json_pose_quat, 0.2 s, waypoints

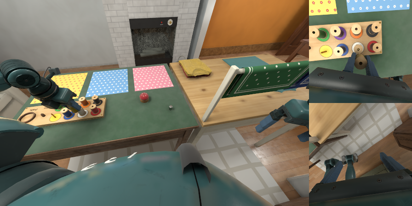R 369 -326 916, 0 0 -100, 0 -100 0, 110. L 313 437 870, 25 2 -97, 13 -99 1, 28. Base. Head 15 48. Camera 105 20 1241, 65 17 -74, 26 -97 0
{"right": {"position": [0.369, -0.326, 0.916], "rotation": [0.000, -1.000, 0.000, 0.000], "gripper": 0.110}, "left": {"position": [0.313, 0.437, 0.870], "rotation": [0.004, -0.990, -0.066, -0.128], "gripper": 0.028}, "base": [0.000, 0.000, 0.000], "head": [0.261, 0.838]}

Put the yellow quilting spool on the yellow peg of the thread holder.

{"right": {"position": [0.369, -0.326, 0.917]}, "left": {"position": [0.301, 0.481, 0.870], "rotation": [0.016, -0.983, -0.130, -0.126], "gripper": 0.022}}
